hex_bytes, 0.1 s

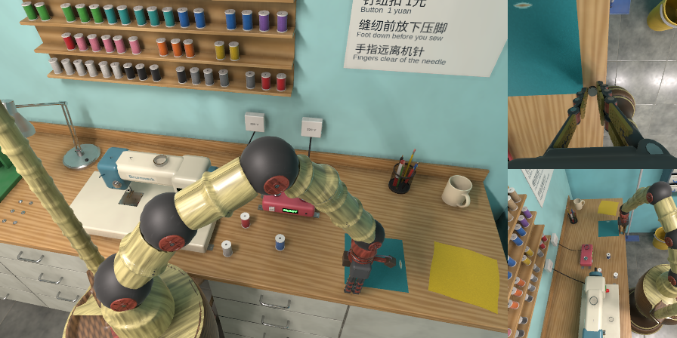R 254 1080 535, -1 100 0, -17 -1 -99, 19. Camera 1126, -4 71 70, 100 5 0

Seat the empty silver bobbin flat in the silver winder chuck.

75572F7A2802808797E58
